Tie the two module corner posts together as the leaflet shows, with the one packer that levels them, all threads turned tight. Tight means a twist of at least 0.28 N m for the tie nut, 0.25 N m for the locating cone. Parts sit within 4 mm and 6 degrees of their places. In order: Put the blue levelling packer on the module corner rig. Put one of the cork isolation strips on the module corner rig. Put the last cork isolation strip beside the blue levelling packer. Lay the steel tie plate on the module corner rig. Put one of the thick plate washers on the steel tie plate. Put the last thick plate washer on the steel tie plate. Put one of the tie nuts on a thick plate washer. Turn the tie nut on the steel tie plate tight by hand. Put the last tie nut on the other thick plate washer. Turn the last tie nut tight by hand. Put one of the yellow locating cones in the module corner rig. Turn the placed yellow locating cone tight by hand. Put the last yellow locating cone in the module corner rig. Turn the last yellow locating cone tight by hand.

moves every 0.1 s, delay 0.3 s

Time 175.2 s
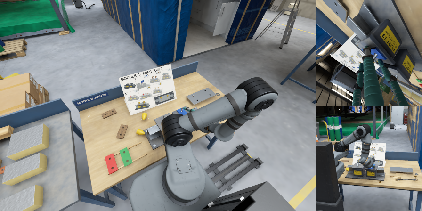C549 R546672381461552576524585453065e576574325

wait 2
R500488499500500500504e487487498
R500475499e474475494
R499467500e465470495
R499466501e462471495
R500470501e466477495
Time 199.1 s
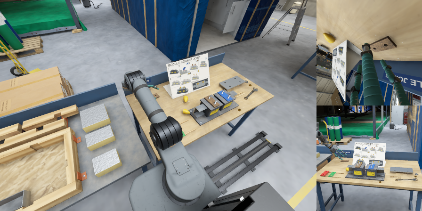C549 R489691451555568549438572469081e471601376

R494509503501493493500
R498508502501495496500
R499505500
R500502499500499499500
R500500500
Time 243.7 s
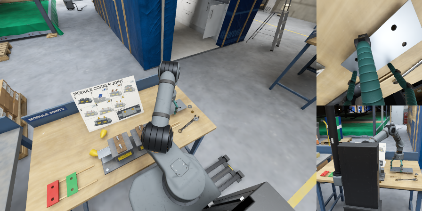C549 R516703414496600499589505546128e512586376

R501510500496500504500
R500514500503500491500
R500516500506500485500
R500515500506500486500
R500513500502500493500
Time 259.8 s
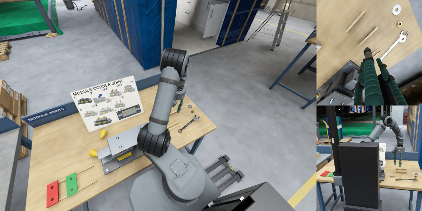C549 R528678397497600499588503547051e513563355

R537520531502501499500
R537520530502501499500
R536520529501500499500
R534520529501500499500
R530519526
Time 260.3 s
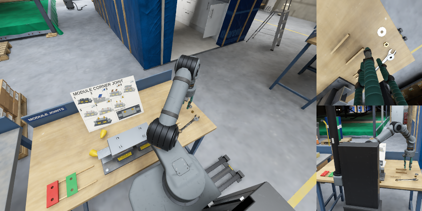C549 R549689413498600499588502547051e529577369

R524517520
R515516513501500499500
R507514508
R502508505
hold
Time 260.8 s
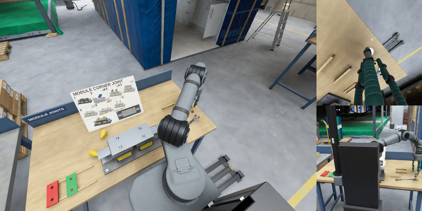C549 R565699425499600499588501547051e544594379

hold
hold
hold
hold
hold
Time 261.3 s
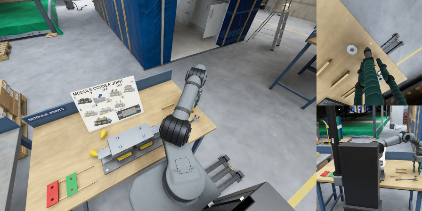C549 R567702427500600500588500547051e546599381

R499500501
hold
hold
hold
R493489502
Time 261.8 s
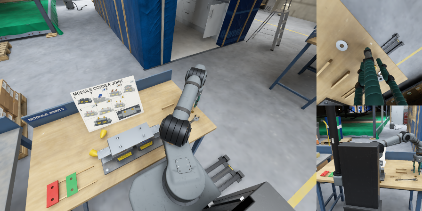C549 R566702427500600500588500547051e545599381

R483478505
R468478510
R457484513
R454489514
R456492513500500500500
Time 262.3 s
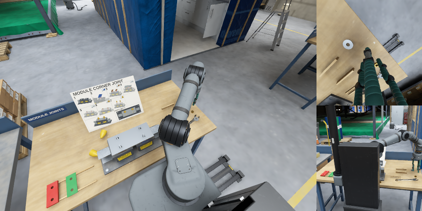C549 R561696429500600500589500546051e543595380

R464494512
R472496509
R485499505
hold
R500500500
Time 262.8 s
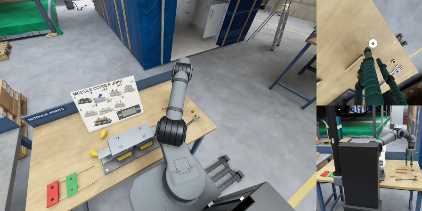C549 R539691436501600500588500547051e528593383

hold
hold
B500491500
B500477500
B500468500
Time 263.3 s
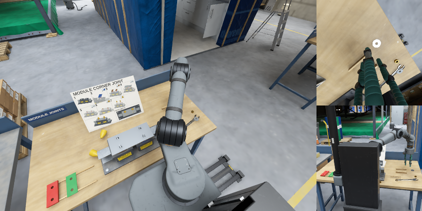C549 R536691437500600500588500547051e526593384

B500470499
B500482499
hold
hold
hold
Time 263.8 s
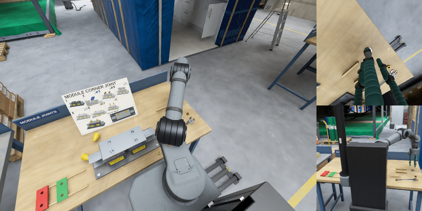C549 R536691436500600500589500546051e523593382

hold
hold
hold
hold
hold
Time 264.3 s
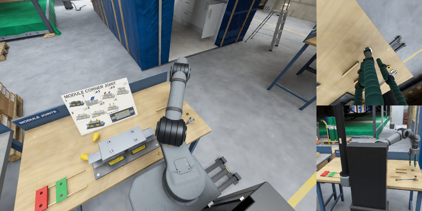C549 R536691437500600500588500547051e525593383

hold
R499514500
R498527501
R499528501
R501520501
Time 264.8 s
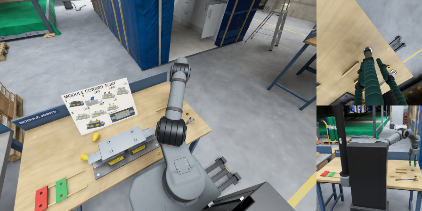C549 R536693437500600500588500547051e526595384

R501510500
hold
hold
hold
R500502500
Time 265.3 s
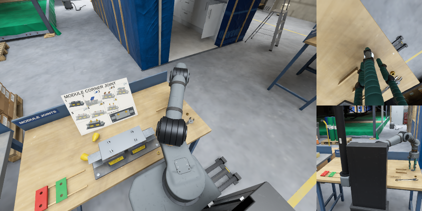C549 R536702437500600500588500547051e526601386

R499504500
R499505501
R499505501501500501500
R500505500
R500504499500500500500
R500504500
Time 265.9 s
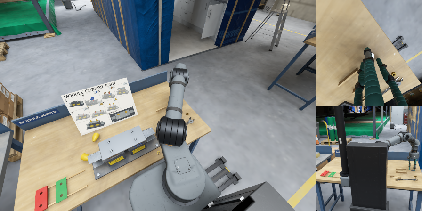C549 R536704437500600500588500547051e526602386

R500505501
R500505500
R500500500
hold
hold
